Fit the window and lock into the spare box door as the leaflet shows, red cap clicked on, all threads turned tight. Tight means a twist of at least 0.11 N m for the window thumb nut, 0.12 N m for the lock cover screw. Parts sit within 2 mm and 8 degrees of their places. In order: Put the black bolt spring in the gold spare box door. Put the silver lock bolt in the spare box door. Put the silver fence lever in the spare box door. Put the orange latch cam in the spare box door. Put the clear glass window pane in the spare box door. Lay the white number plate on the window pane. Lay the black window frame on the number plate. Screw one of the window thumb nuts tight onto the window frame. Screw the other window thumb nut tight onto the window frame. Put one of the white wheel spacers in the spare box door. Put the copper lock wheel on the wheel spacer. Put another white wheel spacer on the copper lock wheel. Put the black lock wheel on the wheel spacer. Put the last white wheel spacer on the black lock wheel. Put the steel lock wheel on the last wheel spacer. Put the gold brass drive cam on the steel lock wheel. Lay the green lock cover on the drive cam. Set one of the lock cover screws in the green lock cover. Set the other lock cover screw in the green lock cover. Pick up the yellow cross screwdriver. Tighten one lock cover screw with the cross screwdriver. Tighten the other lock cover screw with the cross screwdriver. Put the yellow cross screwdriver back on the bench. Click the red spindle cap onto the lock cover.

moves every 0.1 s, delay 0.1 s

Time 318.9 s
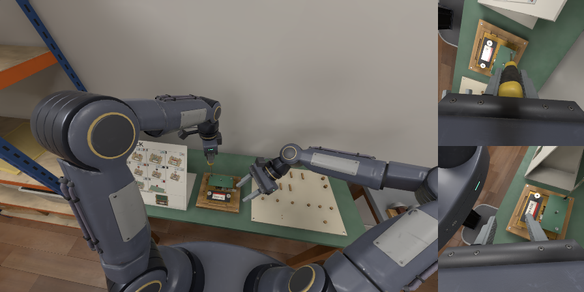C548 R519645321432570479471500596052e612573285 L490631353501600499486501599031e455537292

L499504499500533500500
L499504499500546500500
L499504499500553500500
L499504499500556499500
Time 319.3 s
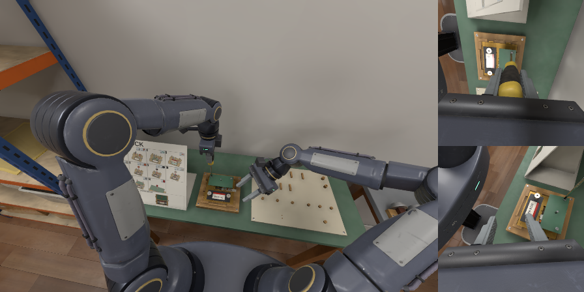C547 R519645322432570479471500596052e612573285 L490631353500600499525501597031e453537294

L499504499500555499500
L499504499500555500500
L500504499500556500500
L499504499500555500500
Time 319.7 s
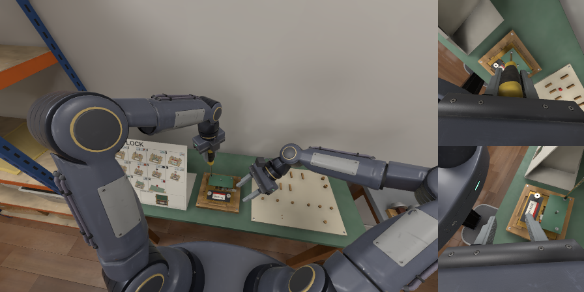C548 R519645322432570479471500596052e612573285 L490631353499600499590501543031e448539297

L499504498500556500500
L499502497499555500500
L499502498499556500500
L499503498499556500500
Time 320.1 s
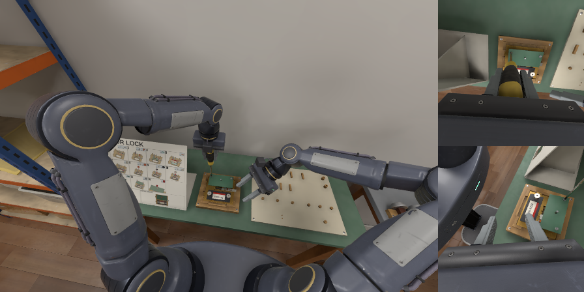C548 R519645321432570479471500596052e612573285 L490632353499600501595501467031e444540298

L499502498499556500500
L499501498499555500500
L499501498499555500500
L499501498499555500500
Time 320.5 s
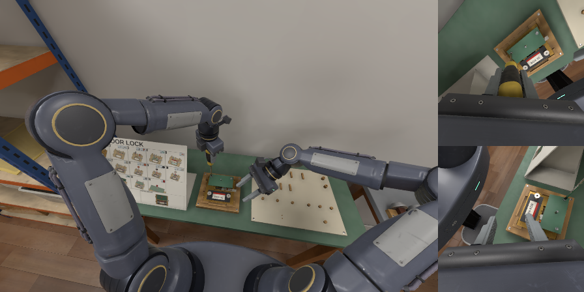C548 R519645321432570479471500596052e612573285 L490632353500600501545501410031e440541300

L499501498499556501500
L500501499499556501500
L499501499499556500500
L499501498499555500500
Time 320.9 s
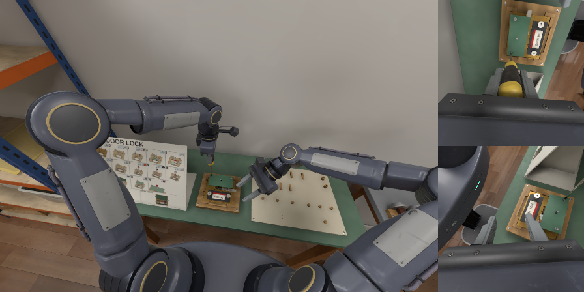C548 R519645321432570479471500596052e612573285 L490632353499600501468501405031e437543303

L499501498500555500500
L500501498500555500500
L499501499499556500500
L500501499499551500500
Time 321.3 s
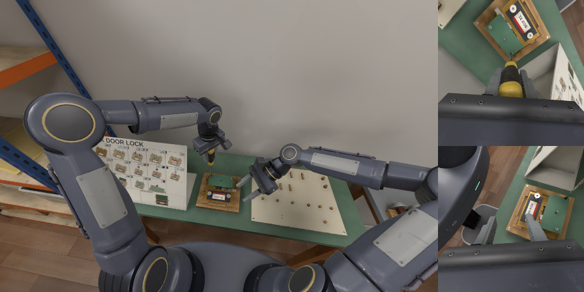C548 R519645321432570479471500596052e612573285 L490632353500600501411501455031e433546305

L499501499499534500500
hold
hold
L500501498500500500500
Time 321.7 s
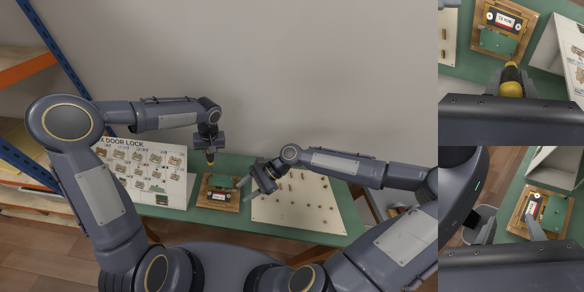C548 R519645321432570479471500596052e612573285 L490632353500600501400500493031e432547306

hold
hold
L499498499
L499496499499496500500
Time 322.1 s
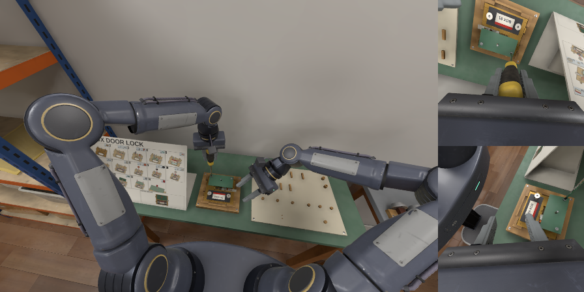C548 R519645321432570479471500596052e612573285 L490632353500600501400500493031e432547306

L500495499500478500500
L500497499500458500500
L500498498500446500500
L499499499500444500500
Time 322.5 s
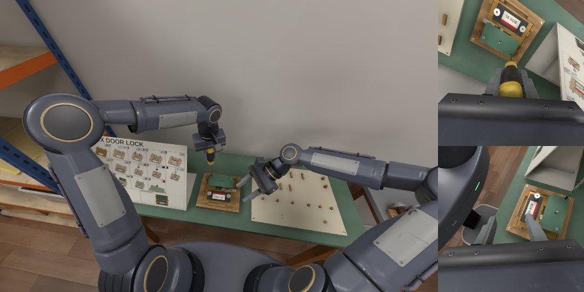C548 R519645321432570479471500596052e612573285 L490631353500600500411500455031e434545304

L499499499501444500500
L499499499500443500500
L500499499500444500500
L500499499500444500500
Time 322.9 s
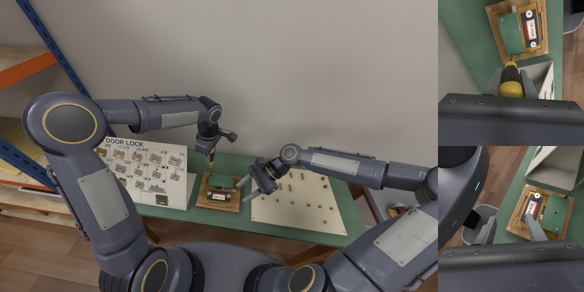C548 R519645321432570479471500596052e612573285 L490631353500600500470500405031e438543302

L500499499500443500500
L499499499500444500500
L499499499500444500500
L499499499500444500500
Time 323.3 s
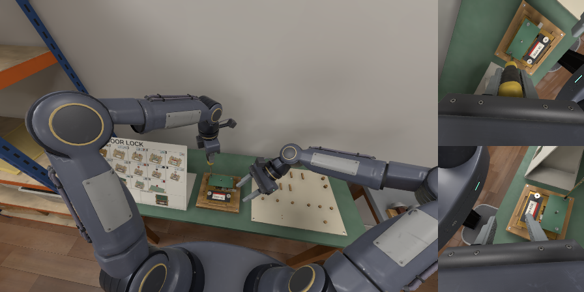C548 R519645321432570479471500596052e612573285 L490631353499600500548500412031e441541300

L499499499500444500500
L500499499500444500500
L500499499500443500500
L500499499500444500500
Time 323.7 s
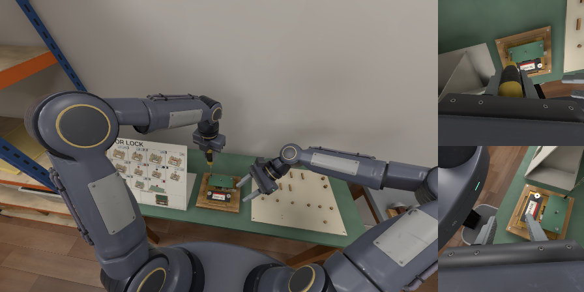C548 R519645321432570479471500596052e612573285 L490631353500600499596500473031e445539297

L499500498500444500500
L499500499500444500500
L500499499500444500500
L500499499500444500500
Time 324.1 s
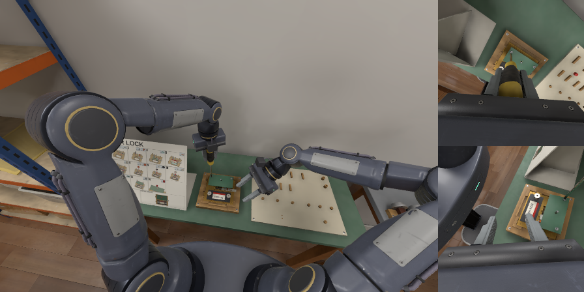C548 R519645321432570479471500596052e612573285 L490631353500600499587500550031e449538295

L499499499500444500500
L499499499500443500500
L500499499500443500500
L500500499500448500500
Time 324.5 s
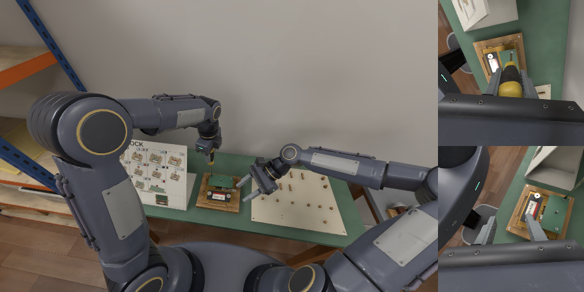C548 R519645321432570479471500596052e612573285 L490631353501600499525501597031e453537293

L499500499500465500500e505499499
hold
hold
hold
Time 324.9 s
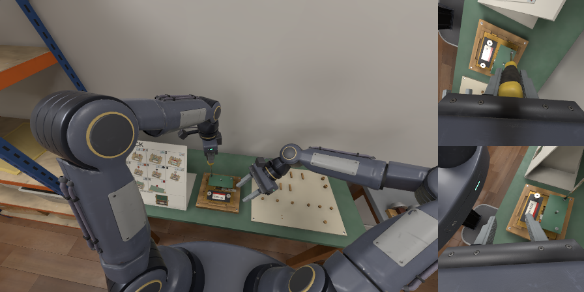C548 R519645321432570479471500596052e612573285 L490631353501600499484501599031e454537292

L499499499500500500500
L499500499
L499502499
L500504499500501500500
L500504499500507500500
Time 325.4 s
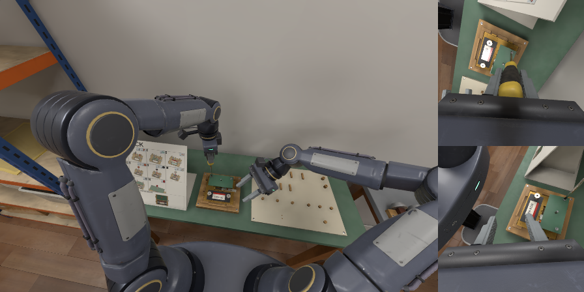C548 R519645321432570479471500596052e612573285 L490631353501600499484501599031e455537293

L499504499500517500500
L499504499500533500500
L499504498500547500500
L499504498500553500500
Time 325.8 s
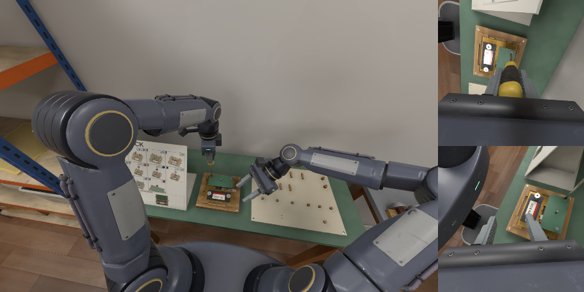C548 R519645322432570479471500596052e612573285 L490631353500600499517501599031e452538294

L499504498500556500500
L499504499500555500500
L499504499500555500500
L499504499500556500500
